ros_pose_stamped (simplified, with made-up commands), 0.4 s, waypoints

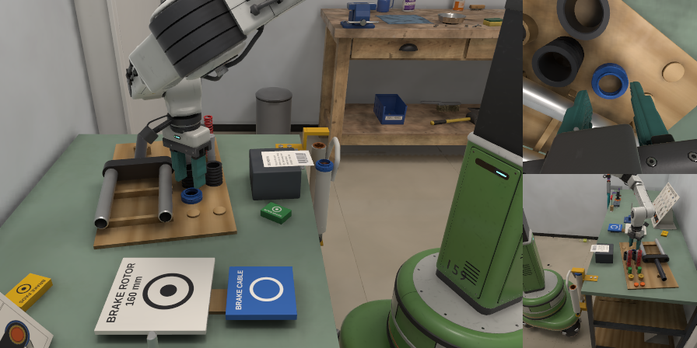R 627 -250 64, -1 0 -100, -51 86 1, 45. Base. Camera 840 590 558, -36 -79 -49, -91 42 0
pose: {position: {x: 0.6266, y: -0.2498, z: 0.0641}, orientation: {x: 0.264, y: -0.964, z: -0.002, w: 0.002}}
gripper: {position: 0.0448}
base: {forward: 0.0000, left: 0.0000, turn_left: 0.000}

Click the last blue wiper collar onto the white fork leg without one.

pose: {position: {x: 0.6261, y: -0.2500, z: 0.0349}, orientation: {x: 0.266, y: -0.964, z: 0.002, w: 0.001}}
base: {forward: 0.0001, left: 0.0000, turn_left: 0.000}
